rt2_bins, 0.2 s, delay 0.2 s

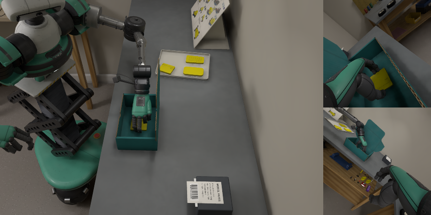R 361 -424 167, 20 15 -97, 80 54 25, 48, tips 15 15 124, 24 78 125, 6 78 125, -10 40 66, -22 39 59. L 574 -51 18, 1 -2 -100, -46 89 -2, 55, tips 15 -8 124, 24 -78 125, 6 -78 125, -10 -42 56, -22 -42 51. Base. Camera 1050 -688 973, -34 59 -73, 87 49 -1

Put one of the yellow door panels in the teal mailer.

0 128 128 128 128 128 128 126 128 128 128 128 128 128 128 128 128 128 128 128 128 128 128 128 128 128 128 128 128 102 128 133 128 128 125 128 128 126 128 128 128 128 128 128 128 128 128 128
